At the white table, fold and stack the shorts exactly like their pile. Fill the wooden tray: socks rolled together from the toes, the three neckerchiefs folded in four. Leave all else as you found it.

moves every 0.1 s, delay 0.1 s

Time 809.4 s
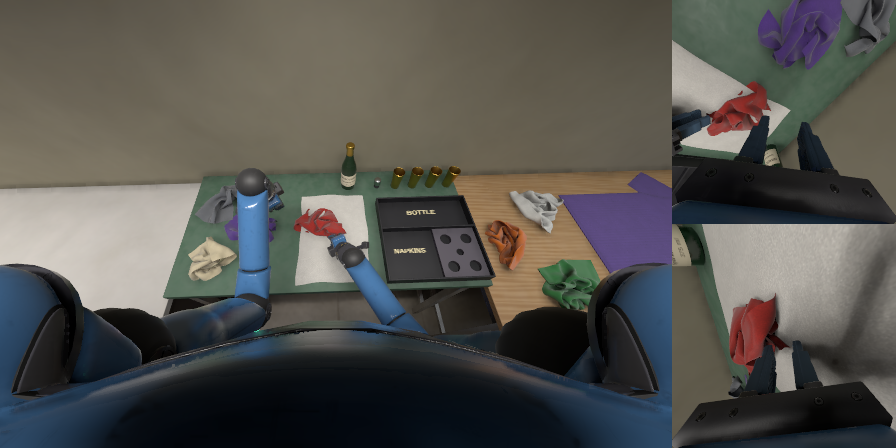C561 R497709349469571564531570436025e553650245 L449659364500591542449464578041e447646270 E500560

hold
R499503504
R499502503
R499501502
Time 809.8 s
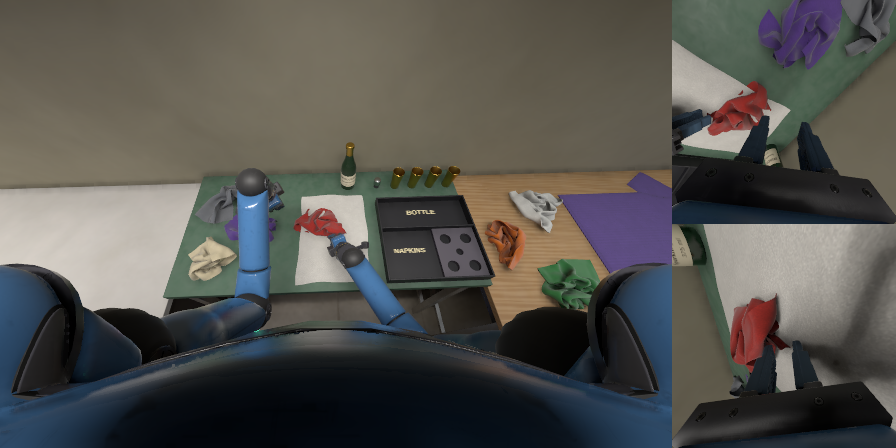C560 R496709350469570564530571437025e553650246 L449658364500591542449464578041e447646271 E500560

hold
R500500501
R500499500500500500500
R500498499498500499500
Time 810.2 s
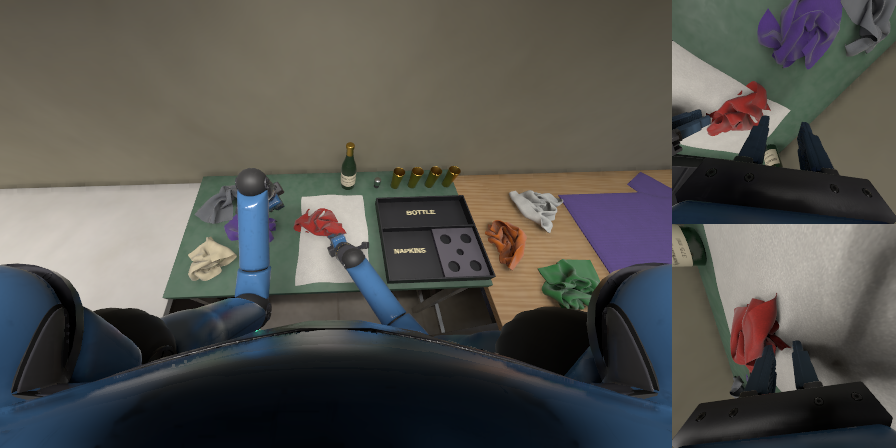C560 R496709350469570564530571437025e553650245 L449659364500591542449464578041e447646270 E500560

R500497498497500498500
R500496497497500498500
R500497497495500498500
R501499498491500496500
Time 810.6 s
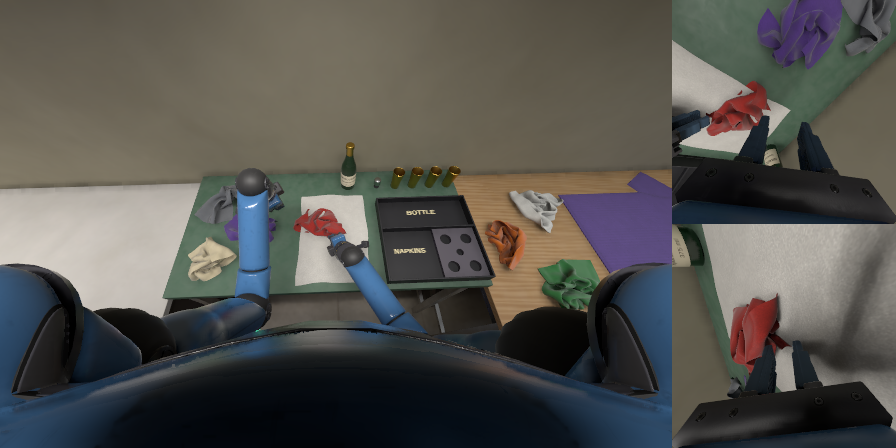C561 R496708349471573562532568434025e553650245 L449659363500591542449464578041e447646270 E500560

R501500499489500495500
R500501499489500495503
R500502499489500494500
R500502500489500494500
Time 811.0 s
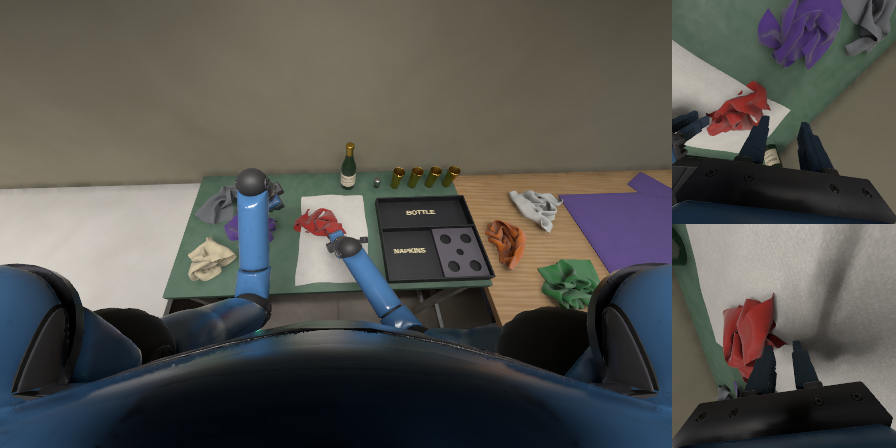C560 R497708348477584549536554424025e549649252 L449659363500591542449464578041e447646270 E500560

R501502499489501495500
R501501499489501495500
R500501500489500495500
R500501500488500494500
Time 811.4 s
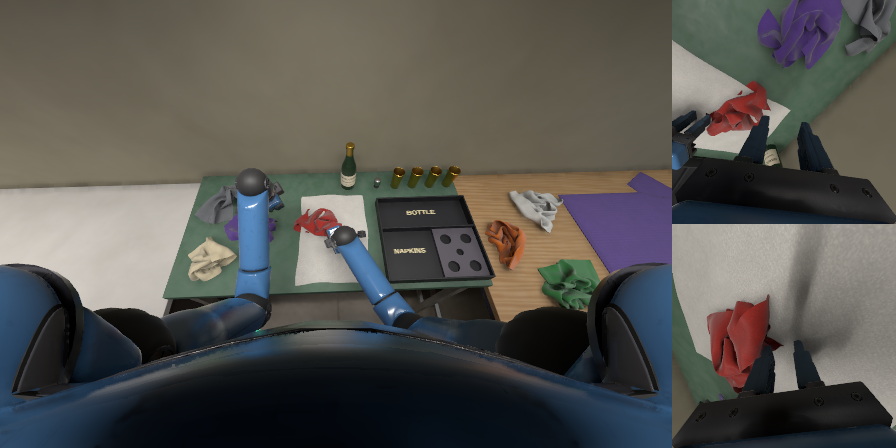C560 R497709348484593534540538416028e545647260 L449659364500591542449464578041e447646270 E500560

R500502500488500494500
R500501500489500495500
R500501500491500496500
R500501501494500497500
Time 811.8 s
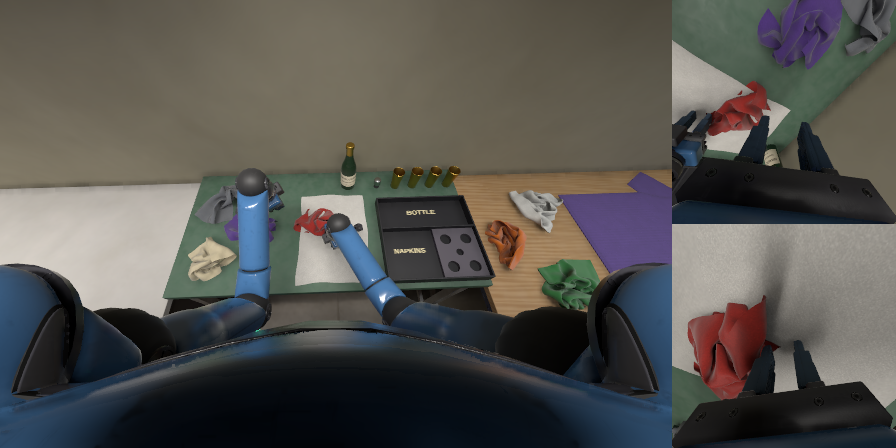C561 R497710348492598518542520411028e540645269 L449659363500591542449464578041e447646270 E500560

R499501503496501498500
R498500505497501498500
R497500505496500498500
R497501505496500499500
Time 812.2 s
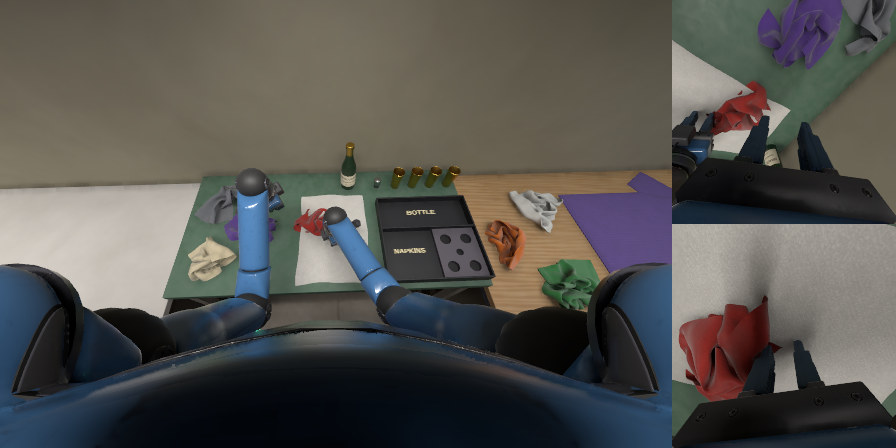C560 R496710350495599512542513410028e537642275 L449659364500591542449464578041e447646270 E500560

R498501505497500499500
R498500503497500498500
R499499502497500499500
hold
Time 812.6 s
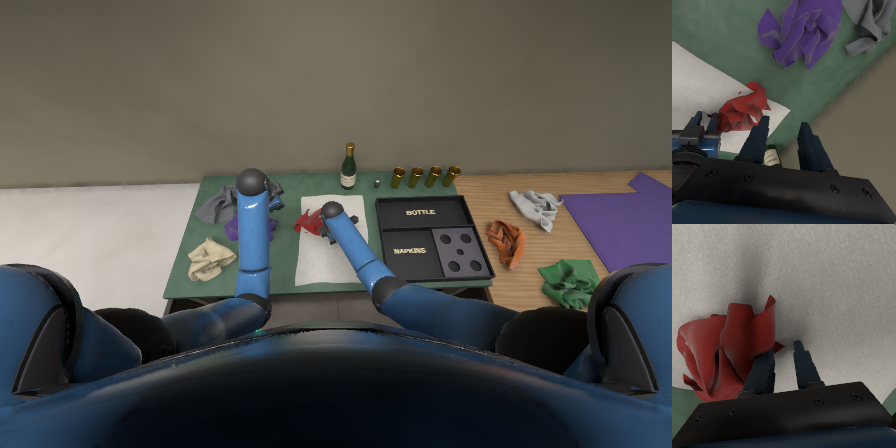C561 R495710352497600506542507409028e535640279 L449659363500591542449464578041e447646270 E500560

R500500500
hold
hold
R500501500
R500503501
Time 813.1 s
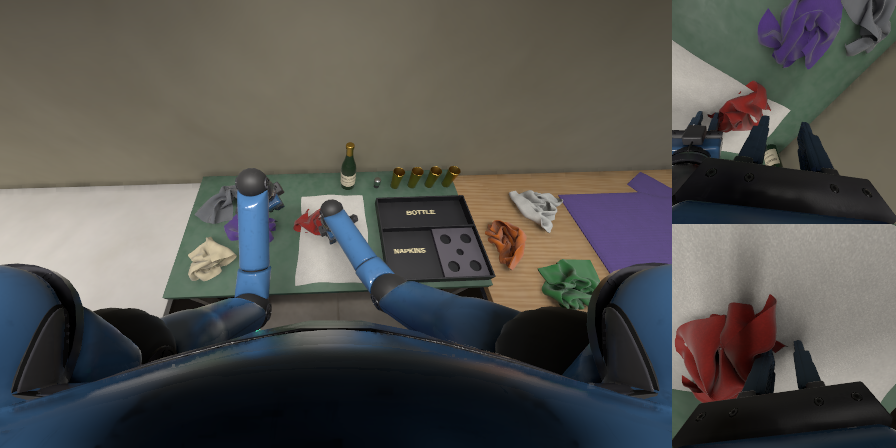C560 R495711352497600505542506409028e535640279 L449659363500591542449464578041e447646270 E500560

R500505501
R501507501
R501506501
R501504501
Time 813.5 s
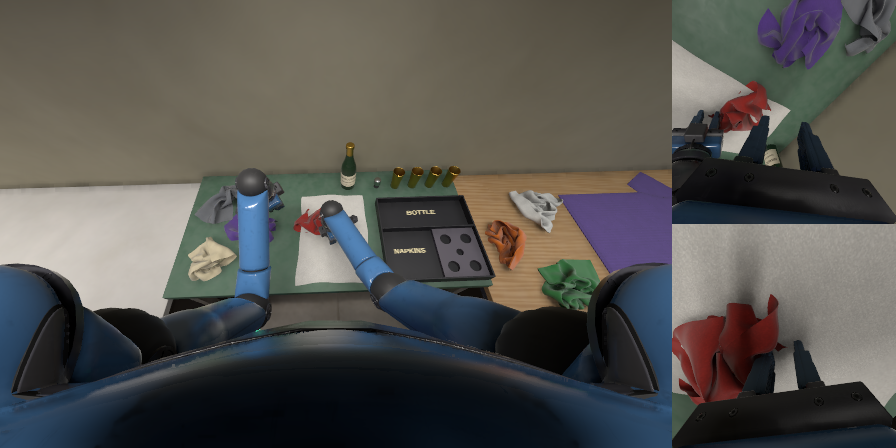C560 R495713352497600506542506409028e534639280 L449659363500591542449464578041e447646270 E500560

hold
hold
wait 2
R501503500500500500495
hold
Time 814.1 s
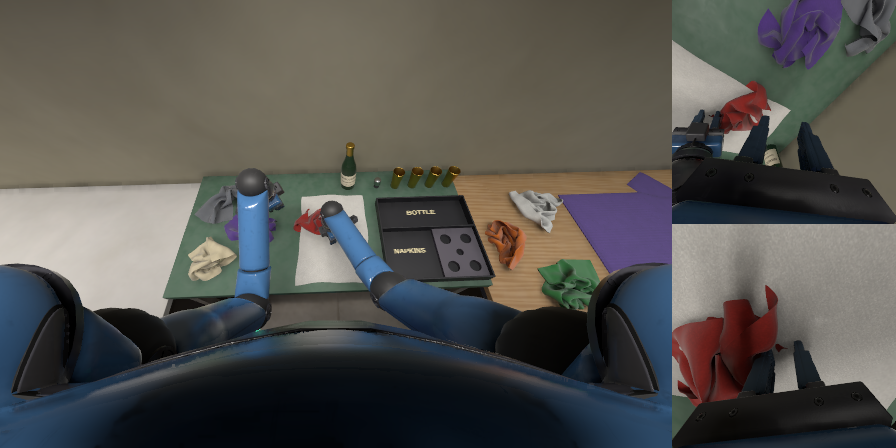C560 R495713353497600506542506409029e534639281 L449659364500591542449464578041e447646270 E500560

hold
hold
R500502500500500500495
hold
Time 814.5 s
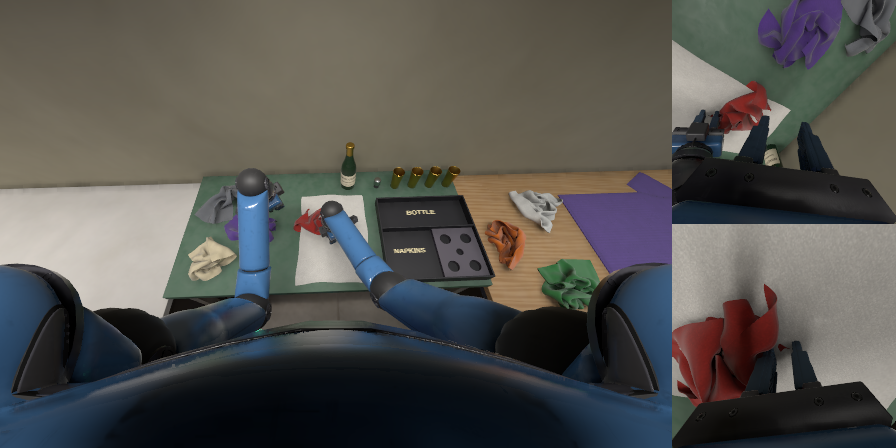C560 R495713353497600506542506409019e534639281 L449659364500591542449464578041e447646270 E500560

hold
hold
R500502499500500500495
hold
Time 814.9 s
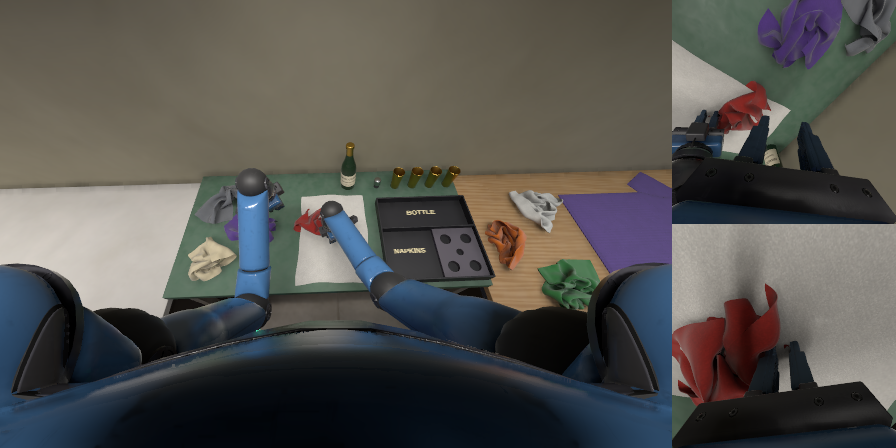C560 R495713353497600506542507409014e534639280 L449659364500591542449464578041e447646270 E500560

hold
R501502499
R501502499499500500495
hold
hold
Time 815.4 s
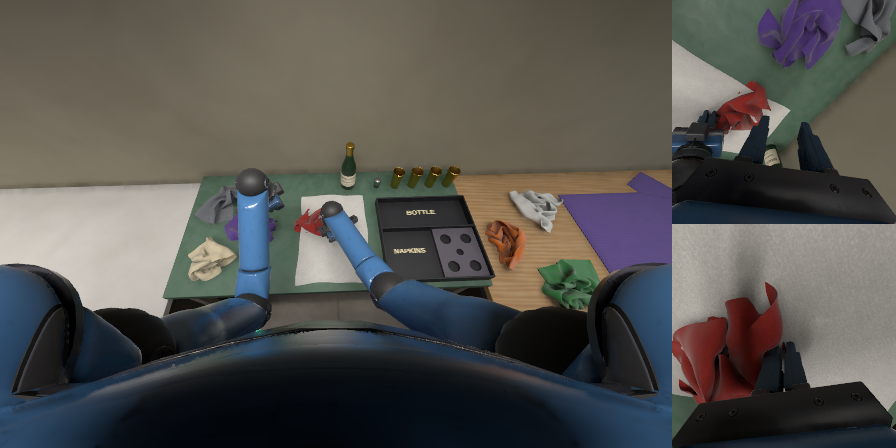C560 R495713353497600506542507409009e534639280 L449659364500591542449464578041e447646270 E500560

hold
R501503499500500499497
hold
R501503498499500500504
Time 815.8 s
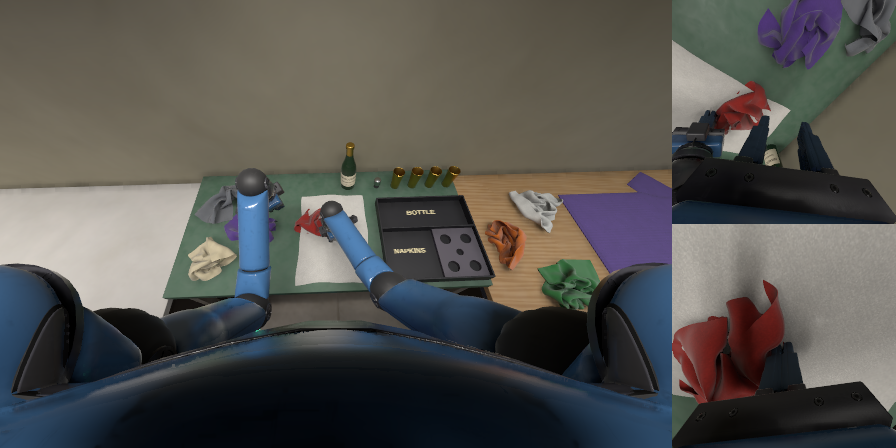C560 R495713353498600506542507409003e534639281 L449659364500591542449464578041e447646270 E500560

R501503498499500500495
hold
hold
hold
hold
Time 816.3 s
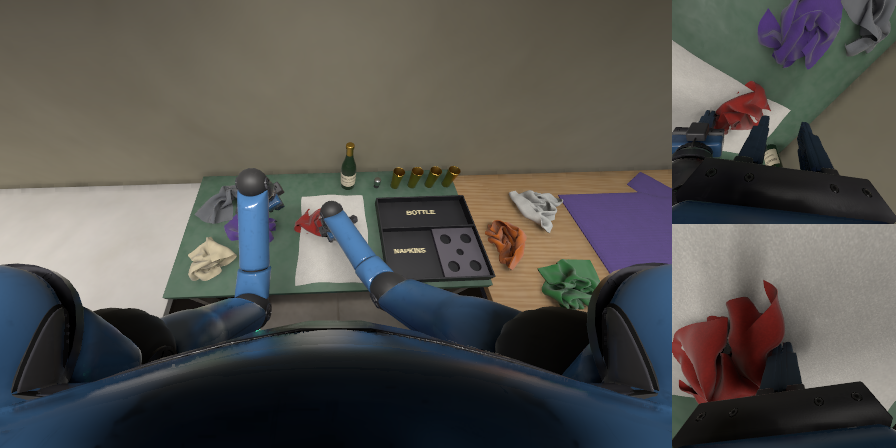C560 R495713353498600506542507409001e534639280 L449659364500591542449464578041e447646270 E500560

hold
hold
R501503499
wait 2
R501500498
R501497497
R501493497
R501490497
R501489497
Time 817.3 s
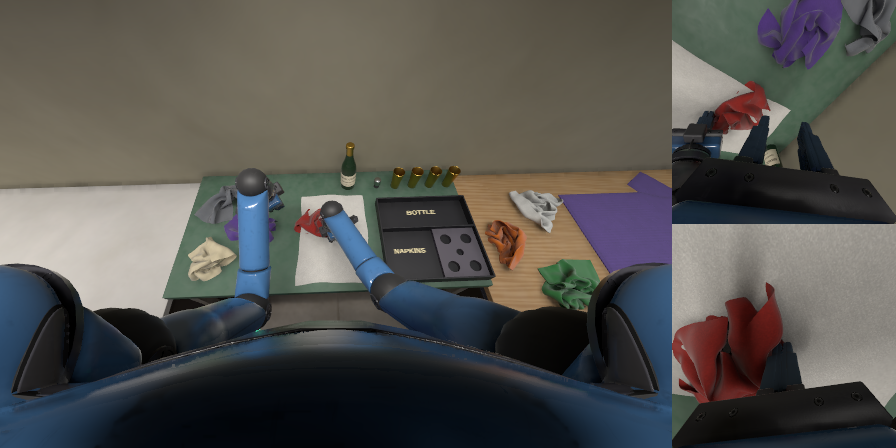C561 R496712352498600506542506409001e535640279 L449659363500591542449464578041e447646269 E500560

R501490498
R501491498
R501493498
hold
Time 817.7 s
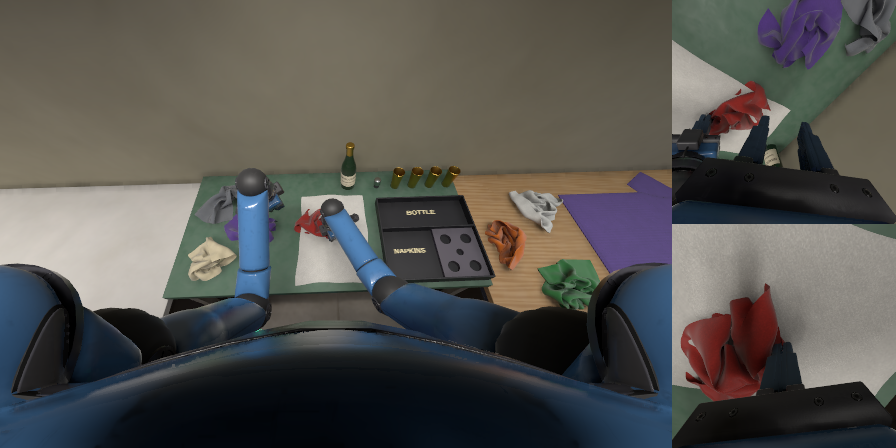C560 R496707351498600506542506409001e536641278 L449659364500591542449464578041e447646270 E500560

hold
hold
R500499500
hold
R500498500501500501500
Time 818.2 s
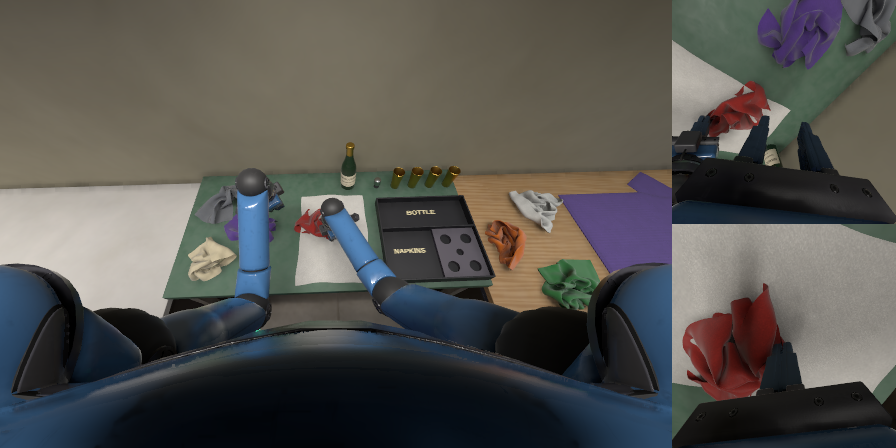C560 R496706351498600506542506409001e536641277 L449659363500591542449464578041e447646270 E500560

R500496501503500501500
R500493501503500501500
R499491501503500502500
R499488501503500502500
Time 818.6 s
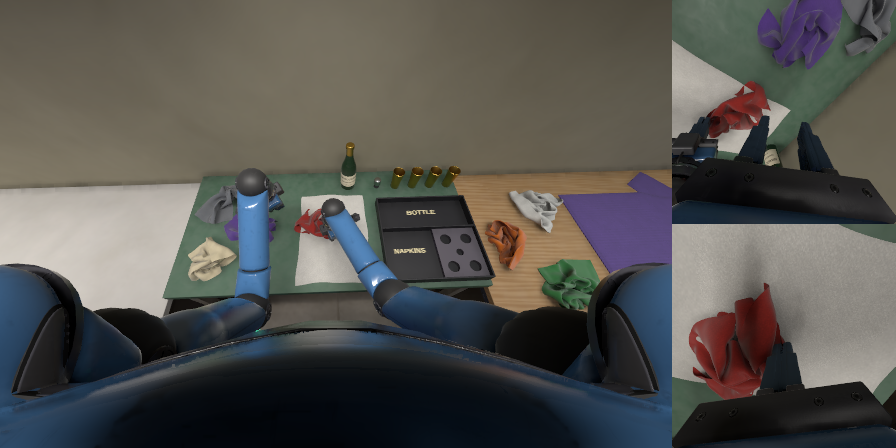C561 R496704351496600509542510410001e537642275 L449659363500591542449464578041e447646270 E500560

R499486501503500501500
R498484502503500501500
R498483502503500501500
R499483502503500502500
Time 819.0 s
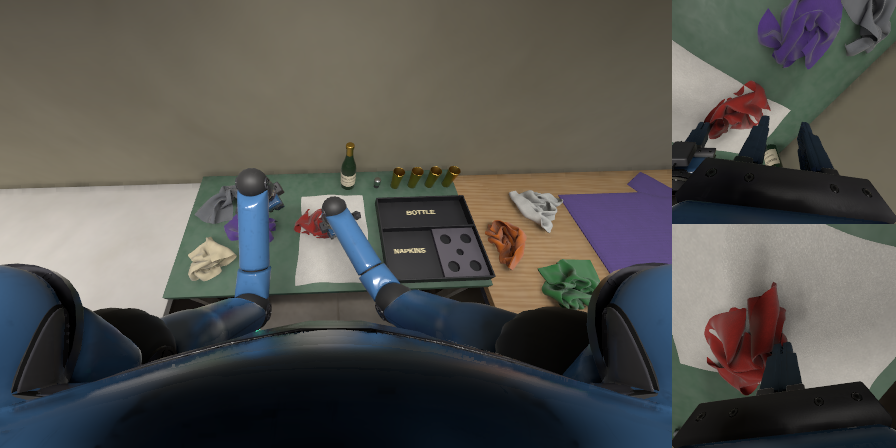C560 R496698352494599514541515410001e538643273 L449659363500591542449464578041e447646270 E500560

R499483502503500502500
R499482502503500501500
R499482502504500501500
R499482502505500502500
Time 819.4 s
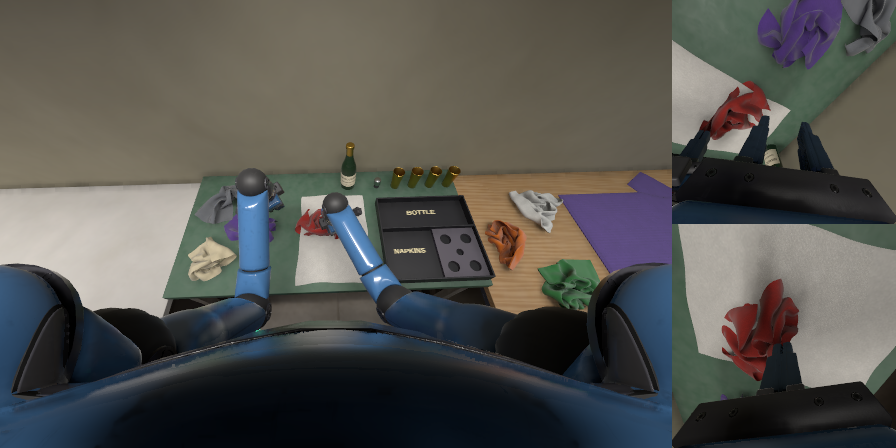C560 R495690353492598519541521411001e538643272 L449659363500591542449464578041e447646270 E500560

R498482502505500503500
R498480502506500503500
R499478502506499503500
R499476503506499503500
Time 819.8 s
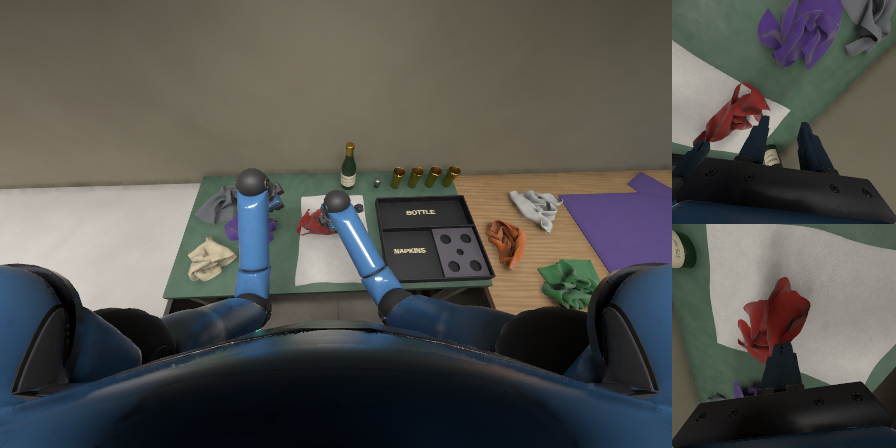C561 R494682354488595527540530413001e540644270 L449659363500591542449464578041e447646270 E500560

R498474503506500503500
R498473503506500503500
R498473504506499503500
R498473504506499503500
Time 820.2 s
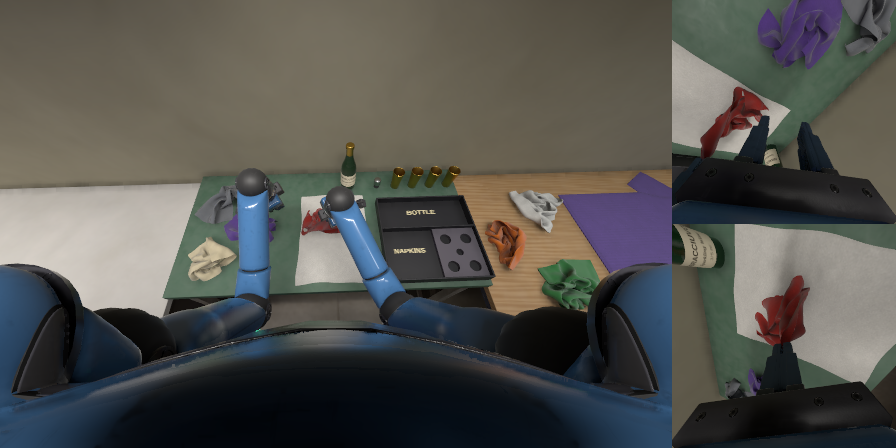C560 R494670355483592535539539417001e540645269 L449659363500591542449464578041e447646270 E500560

R498473503507500503500
R498473503507500503500
R498474503506500503500
R498476503506500503500
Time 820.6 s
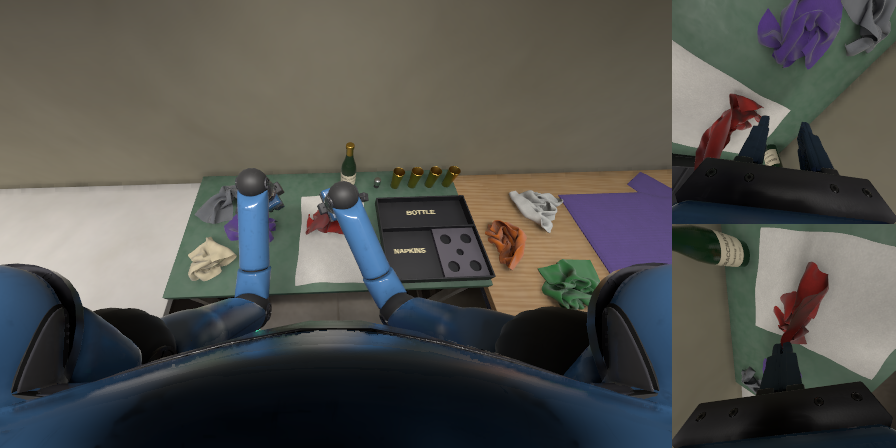C560 R493658356479587544538549421001e540644269 L449659363500591542449464578041e447646270 E500560

R498477503506499503500
R499479503506499503500
R499482503506500503500
R499485502507500503500
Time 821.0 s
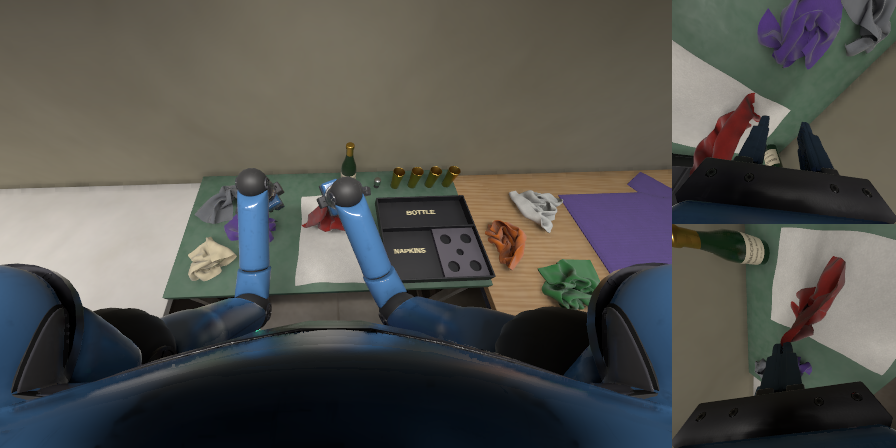C561 R492649358475582551536557426001e540644269 L449659363500591542449464578041e447646270 E500560

R499487501507499503500
R500491501506499503500
R500495500506500503500
R500497500504500502500
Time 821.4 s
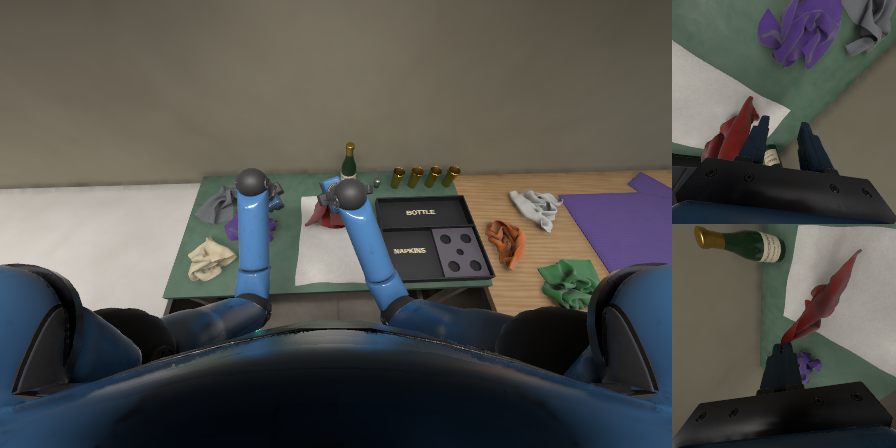C560 R492644358471575559534566433001e541646266 L449659363500591542449464578041e447646270 E500560

hold
hold
hold
hold
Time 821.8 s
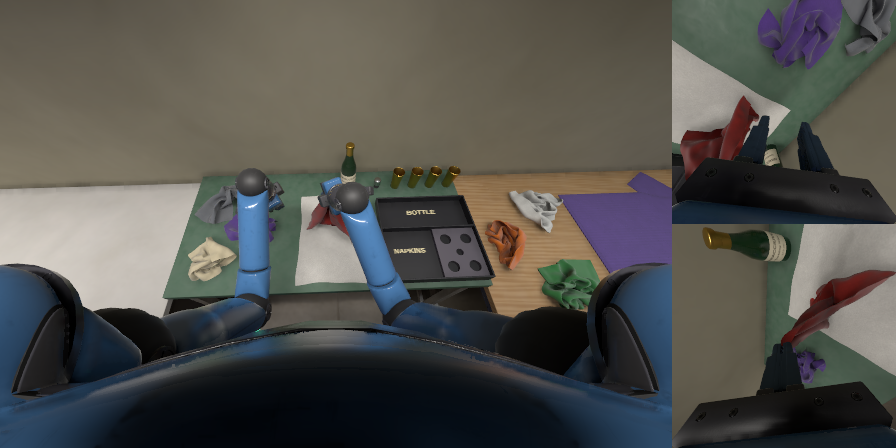C560 R492643358470574561533568434001e542646266 L449659363500591542449464578041e447646270 E500560

hold
hold
R501501500
hold
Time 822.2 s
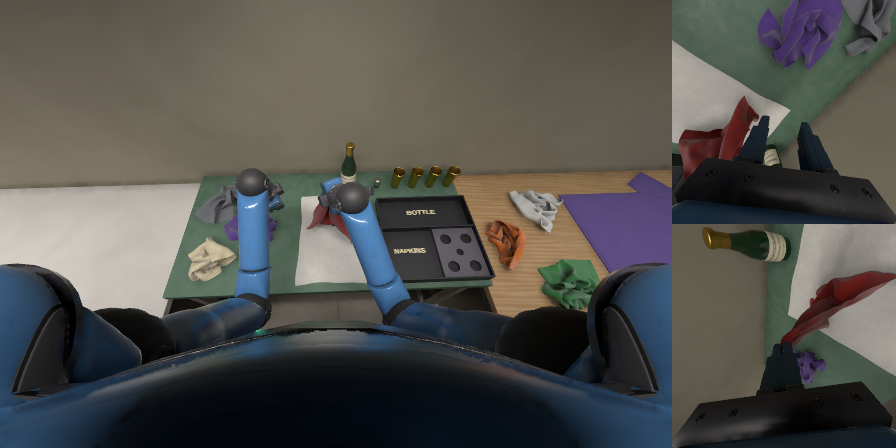C560 R492644358470574560533568434001e542646266 L449659363500591542449464578041e447646270 E500560

R500500500
hold
hold
hold
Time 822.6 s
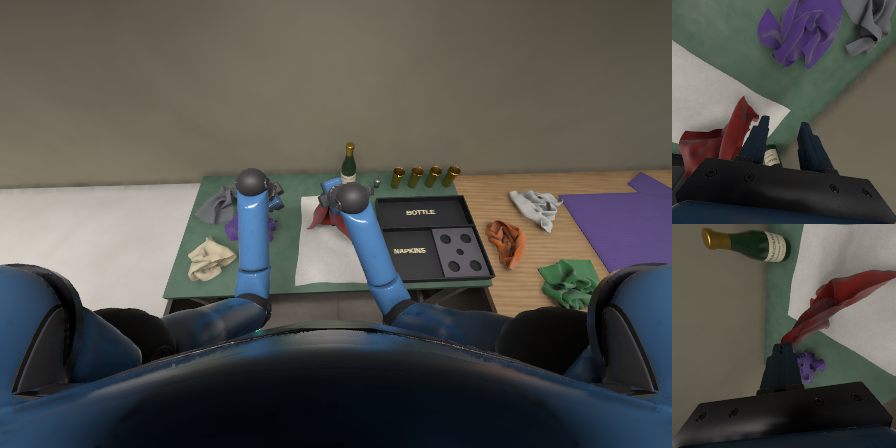C561 R492644358470574560533567434001e542646266 L449659363500591542449464578041e447646270 E500560

R500499499
R500496499501500501500
R500493500503500501500
R500491500503500501500
R500490500503500502500
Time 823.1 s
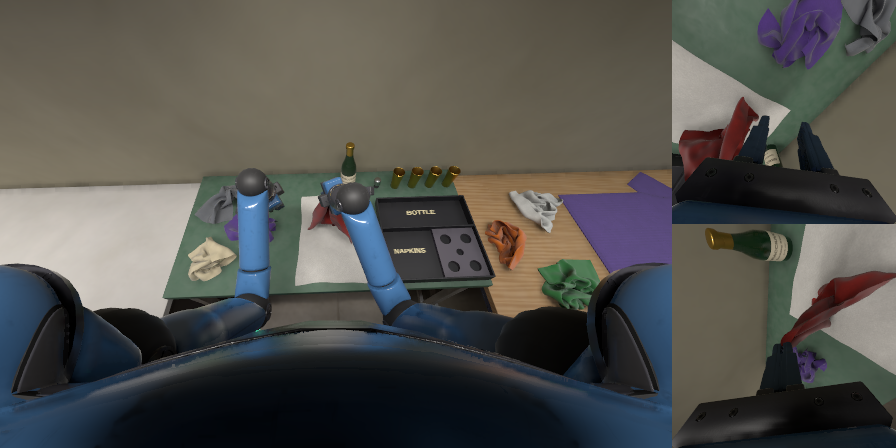C561 R492642358469572562532569436001e542646265 L449659363500591542449464578041e447646270 E500560

R500488500503500502500
R500488500503500501500
R500487500503500501500
R500487500503500502500
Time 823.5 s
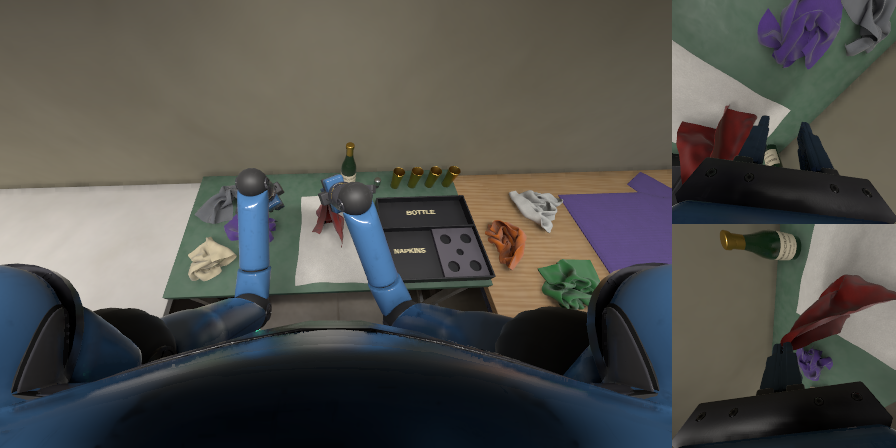C560 R492637358468569565531573439001e542646266 L449659363500591542449464578041e447646270 E500560

R500487500503500502500
R500487500503500501500
R500488499503500501500
R500489499503500502500
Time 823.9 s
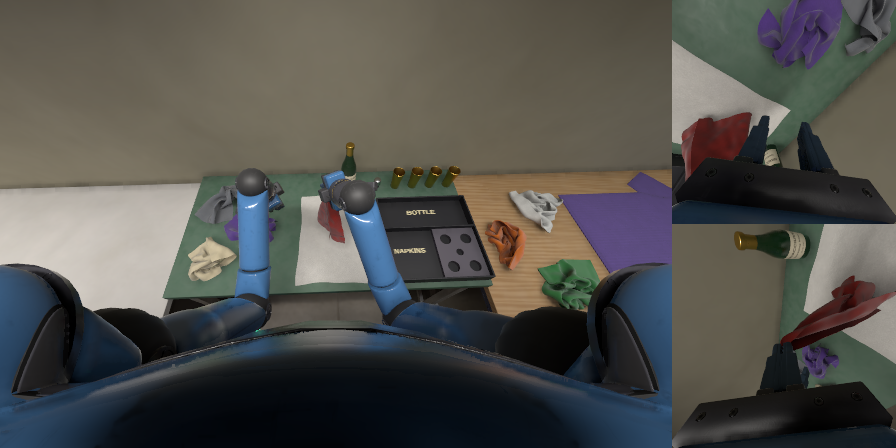C560 R492631358466565568529576442001e541646266 L449659363500591542449464578041e447646270 E500560

R500491500503500502500
R500492500503500501500
R500495500
hold
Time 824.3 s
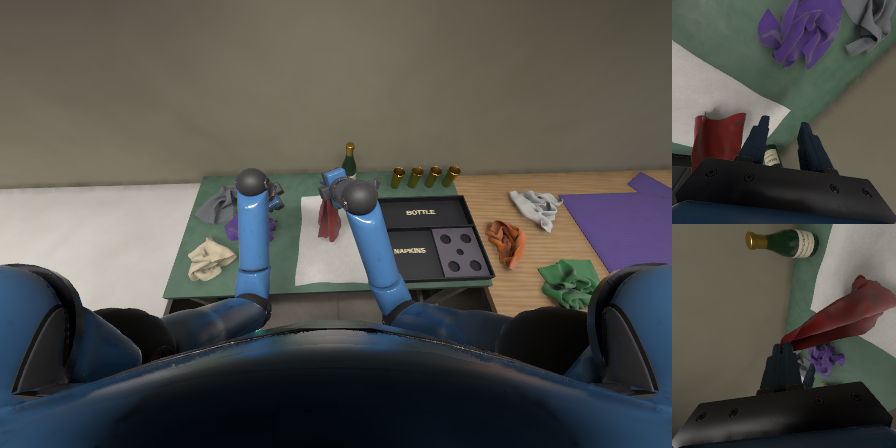C560 R492628358465561571528579445001e541646266 L449659363500591542449464578041e447646270 E500560

hold
hold
hold
hold
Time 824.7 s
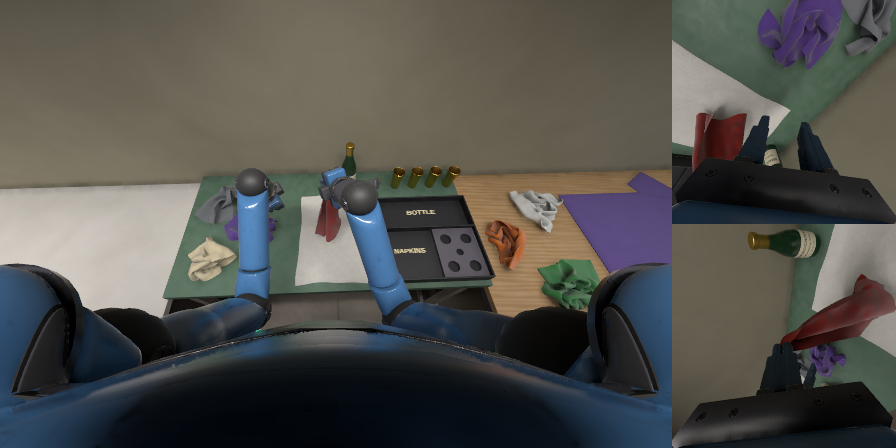C561 R492627358465561571528579445001e541646266 L449659363500591542449464578041e447646270 E500560

hold
hold
hold
hold
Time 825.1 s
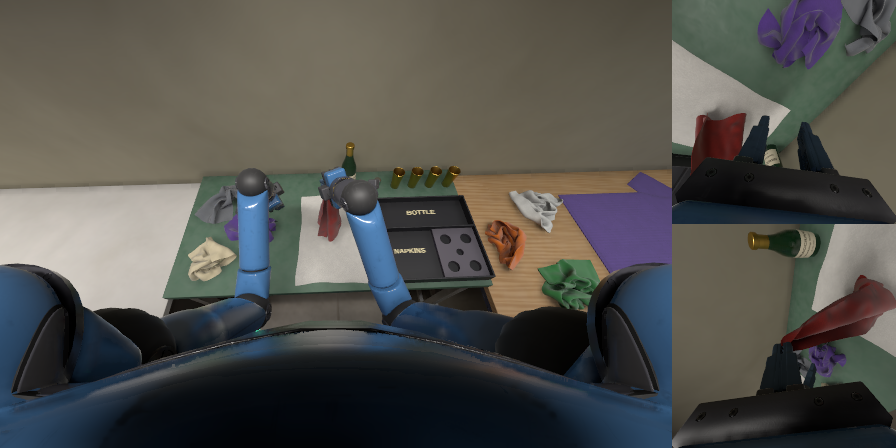C560 R492628358465561571528579445001e541646266 L449659363500591542449464578041e447646270 E500560

hold
hold
hold
hold
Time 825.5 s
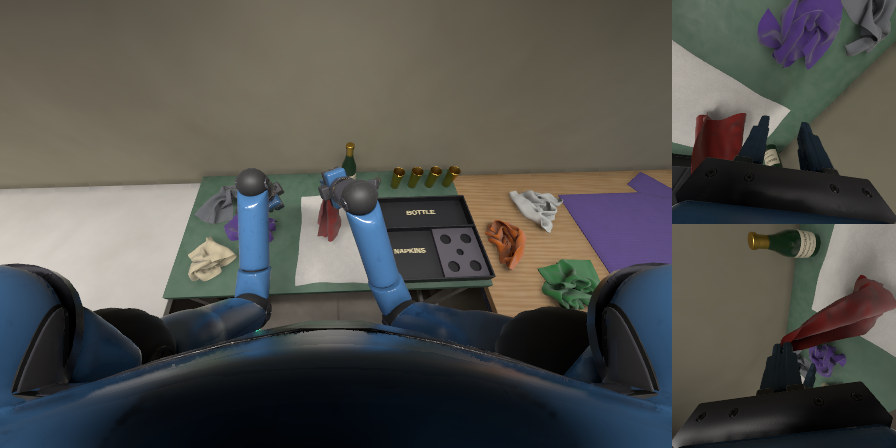C561 R492628358465561571528579445001e541646266 L449659363500591542449464578041e447646270 E500560

hold
hold
hold
R500499500502500501500 L500499499501502496500
R500497500 L500499498502504492500
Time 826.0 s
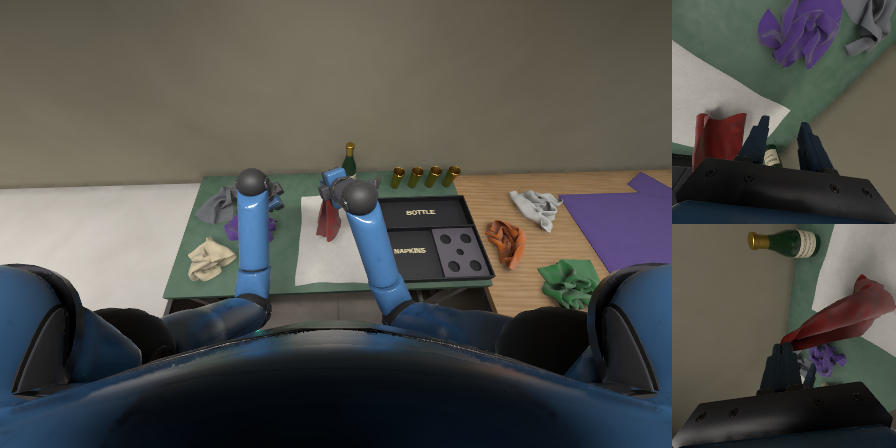C561 R492627358465561571527579446001e542646265 L449659363501591542449464578041e447646269 E500560

R500495499503500501500 L500499497502505491500
R500493499503500501500 L501499496502505490500
R500491500503500502500 L502499495502505490500
R500488500 L502499494502505491500
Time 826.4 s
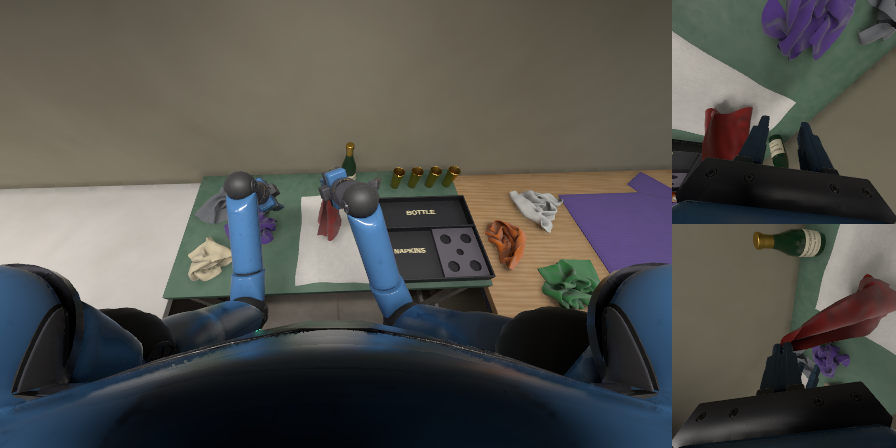C560 R492625358464558573526582449001e542646265 L449659362517588544450469581041e445646267 E500560

R500487500502500501500 L502499493502505491500
R500487500503500501500 L502498493502505490500
R500486500503500501500 L502498493502504490500
R500485499502500501500 L503499492502504491500
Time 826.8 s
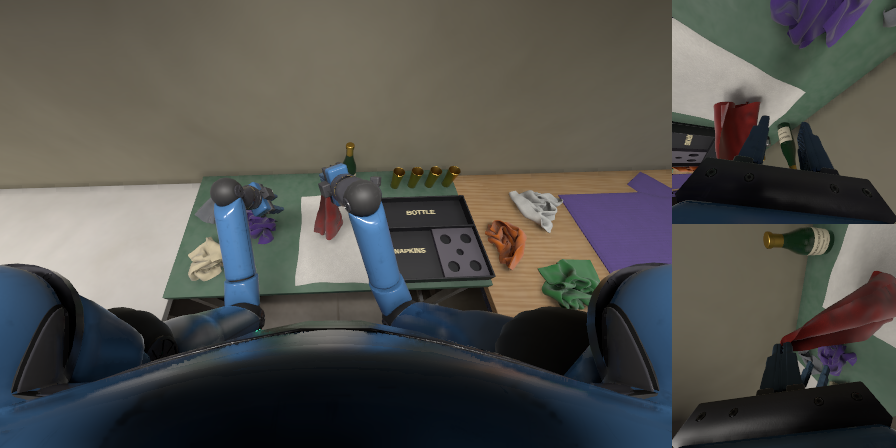C561 R492620358463554575525584452001e541645266 L450658359532583545452473584041e443647263 E500560

R500484499502500501500 L503499492503505491500
R500483500503500502500 L503498492503505490500
R500484500503500502500 L503499492502505490500
R500484500502500501500 L503499493502505491500
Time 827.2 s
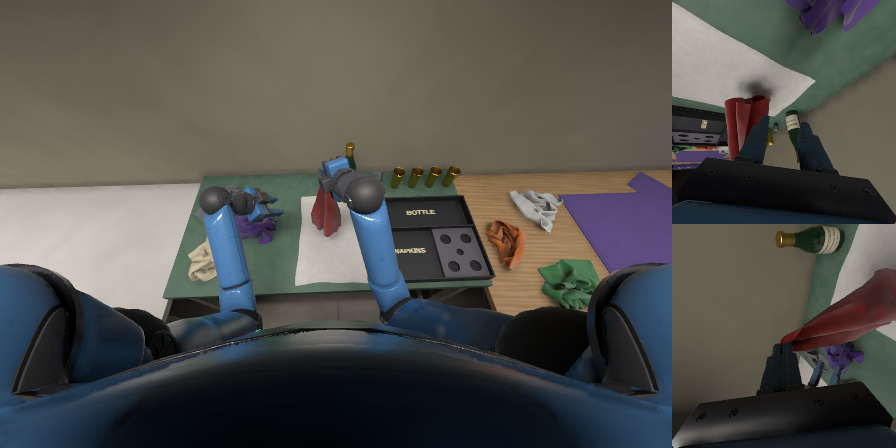C560 R492613358461550577523586455001e540645269 L451657356547576545455477586041e442648259 E500560

R500484500502500501500 L503499494502505491500
R500484500503500501500 L503500494501505490500
R500485500503500501500 L503501494501505490500
R500486500503500501500 L503501494501505489500
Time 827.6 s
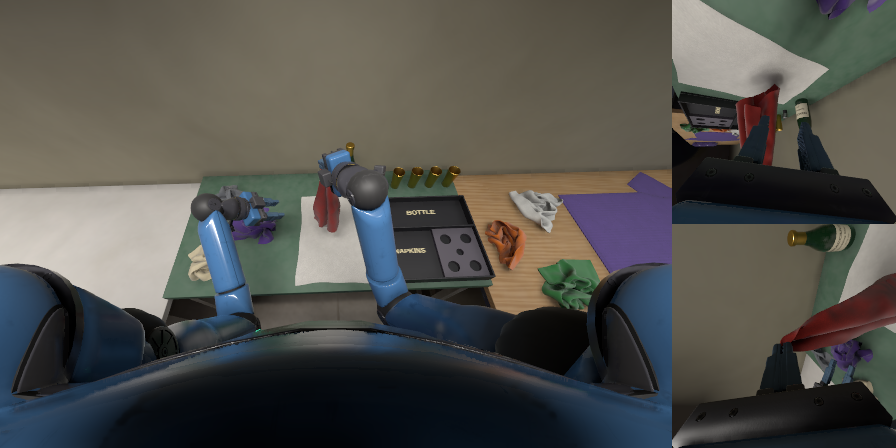C561 R492607358461548579522588458001e538643271 L452657353559568543458480589041e441648258 E500560

R500488500502500501500 L504502494500505489500
R500489500502500502500 L505503494500505489497
R501490500503500502500 L506504495501505489500
R501492500503500501500 L506505495501505489500
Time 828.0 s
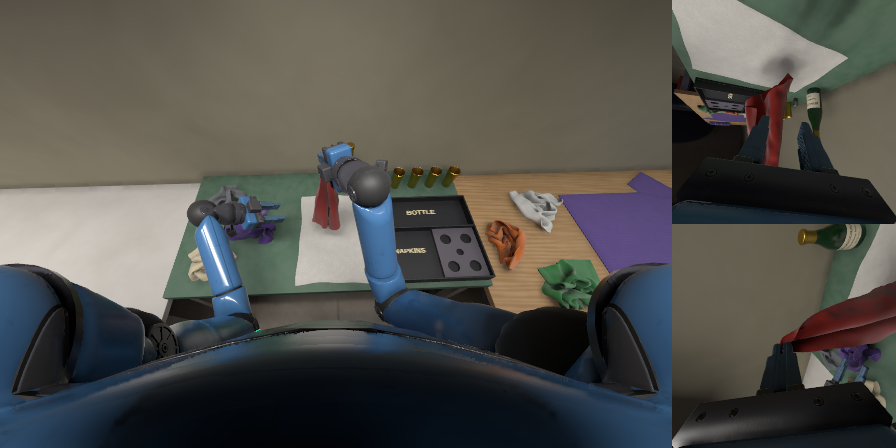C560 R492601358460544581519590461001e537642274 L455658350574555538462487592041e441648257 E500560

R500494500502500501500 L505506494500505489500
R500496500502500501500 L505506494500505489500
R500498500502500501500 L506506495500505489500
L506506495500505489500
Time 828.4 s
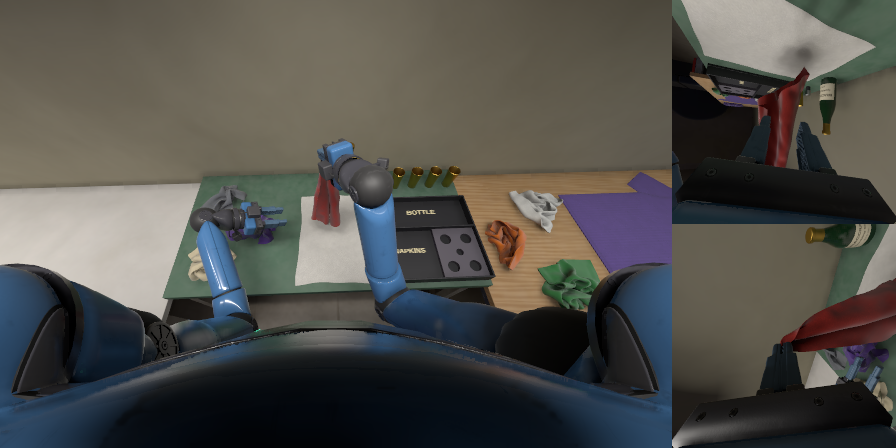C560 R492599358459540582518592464001e537643273 L457661348585541532468492594038e440648257 E500560

L505505496501505489500
L504505496501505490500
L504505497500505490500
L504504497500505489500
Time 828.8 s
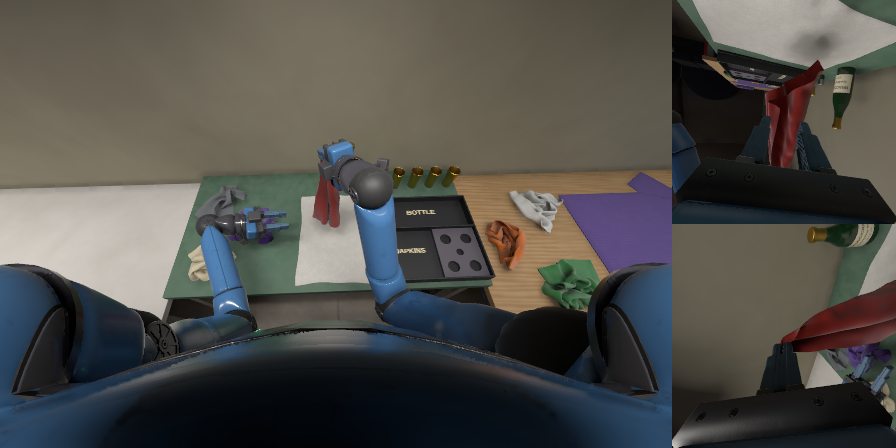C560 R492599359459540582518592465001e537643273 L459663347592528527473496596038e439648259 E500560

L503502498500505489500
R500500499 L501501499500505490500
L500500499501503494500
L500500499
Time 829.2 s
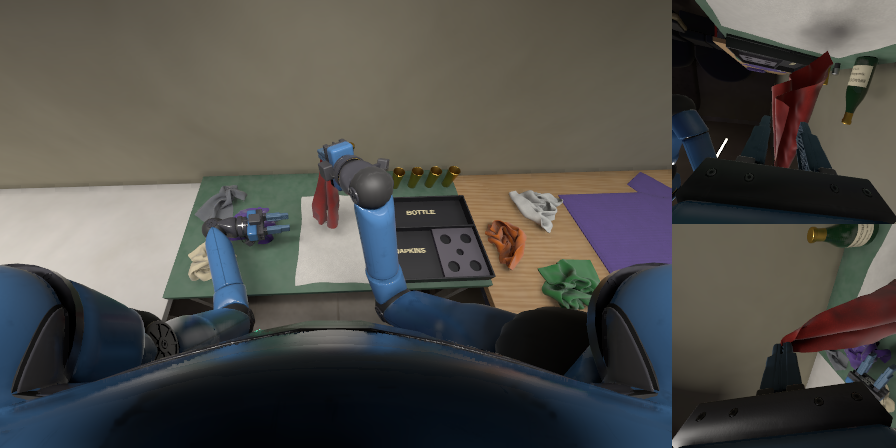C561 R492599358459540582518592465001e537643273 L460665346598511519481500598038e437647263 E500560

L500500500500500500500
hold
hold
hold
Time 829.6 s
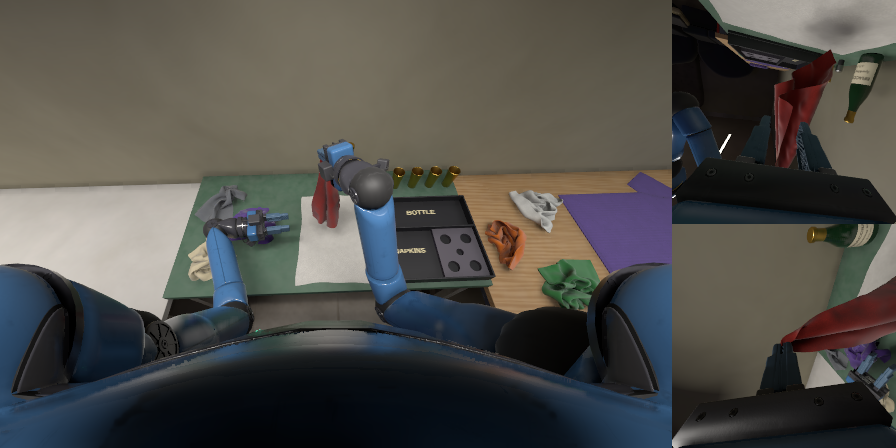C560 R492599358459540582518592465001e537643273 L460665346598511519481500598038e437647264 E500560

hold
hold
hold
hold
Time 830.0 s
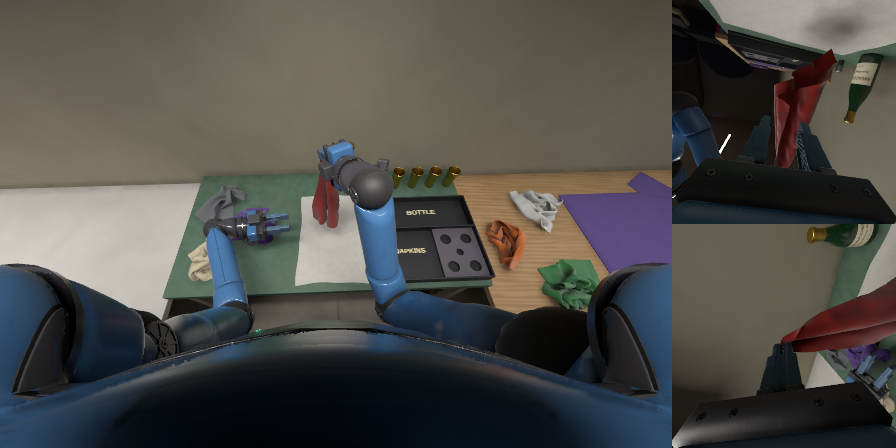C561 R492599358459540582518592465001e537643273 L460665346598511519481500598038e437647263 E500560

hold
hold
hold
hold
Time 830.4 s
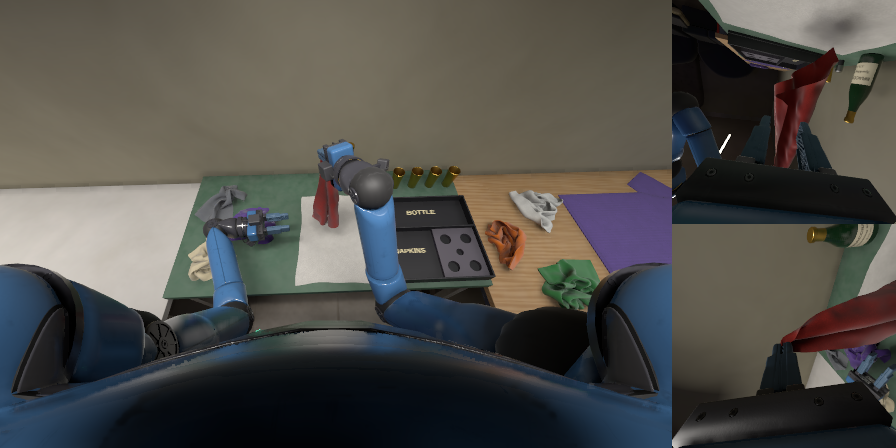C560 R492599358459540582518592465001e537643273 L460665346598511519481500598038e437647263 E500560

hold
hold
hold
hold
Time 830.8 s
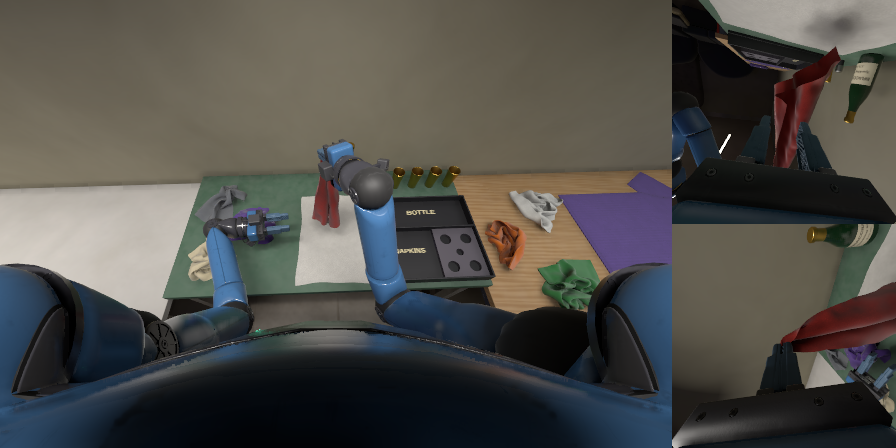C561 R492599358459540582518592465001e537643273 L460665346598511519481500598038e437647263 E500560

hold
hold
hold
hold
L504500500500501499497
